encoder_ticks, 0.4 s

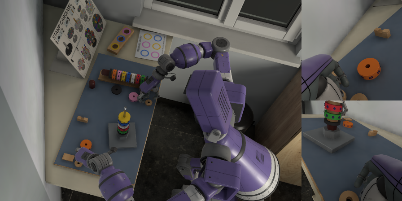R joints 117 86 -84 125 105 -49 4, 429 -220 21, -20 28 -94, 82 57 0, 27, tips 16 18 106, 16 76 108, 6 44 74, -10 40 66. L joints 126 52 -87 96 79 -55 30, 624 165 32, -4 -13 -99, -94 35 0, 27, tips 16 -18 106, 16 -76 107, 6 -43 75, -10 -40 66. Torso joints 244. Base. Camera 390 740 1539, 2 -54 -84, -97 -21 12
3383,3031,1091,3470,3241,1490,2089,27,16,18,106,16,76,108,6,44,74,-10,40,66,3477,2639,1053,3144,2943,1426,2387,27,16,-18,106,16,-76,107,6,-43,75,-10,-40,66,244,0,0,2048

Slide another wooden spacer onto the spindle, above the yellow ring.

3358,3026,1077,3475,3215,1522,2091,22,16,22,106,16,71,108,6,44,74,-10,40,66,3477,2639,1053,3144,2943,1426,2387,27,16,-17,106,16,-75,107,6,-43,74,-10,-41,66,244,0,0,2048
